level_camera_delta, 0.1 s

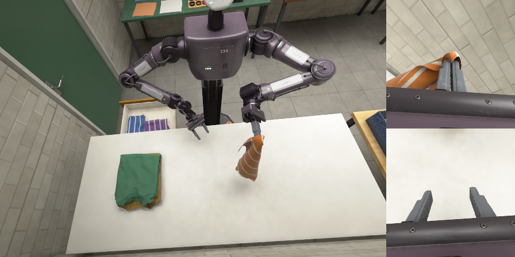R -26 1049 485, 48 66 -57, -76 0 -65, 61. L 198 674 295, 4 7 -100, -67 -74 -8, 2. Base. Camera 2014, -8 89 45, 100 9 0

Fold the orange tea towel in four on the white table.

R500501500500500500500 L499501500501501482498
